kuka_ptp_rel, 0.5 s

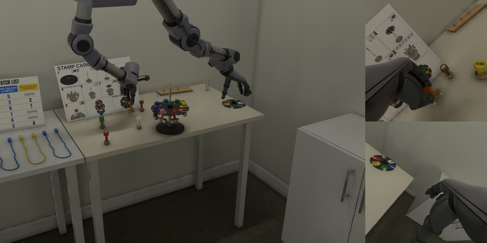R joints 33 -16 36 152 35 -158, 604 17 991, 0 0 -100, 100 0 0, 96, tips 15 -12 123, 26 105 124, 5 106 125, -16 106 122, -40 102 103. L joints -17 8 69 -38 -53 106, 250 430 884, 0 0 -100, -17 -99 0, 17, tips 15 -29 124, 22 -59 126, 5 -62 126, -11 -40 58, -27 -39 53. Torso joints 769. Base. Camera -457 -1344 1608, 46 79 -41, 87 -49 1

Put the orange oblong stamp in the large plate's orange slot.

L: PTP_REL {A1 -4.80, A2 1.76, A3 26.87, A4 7.94, A5 -24.07, A6 -5.97}
L: GRIP(2.0)
L: SET_thumb({thumb_x 0.0, thumb_y 1.5, thumb_z 1.2})
L: SET_index({index_x 0.0, index_y -0.9, index_z 0.3})
L: SET_middle({middle_x 0.0, middle_y -1.0, middle_z 0.0})
L: SET_ring({ring_x -0.1, ring_y -1.8, ring_z 0.5})
L: SET_little({little_x -0.3, little_y -1.1, little_z -0.9})
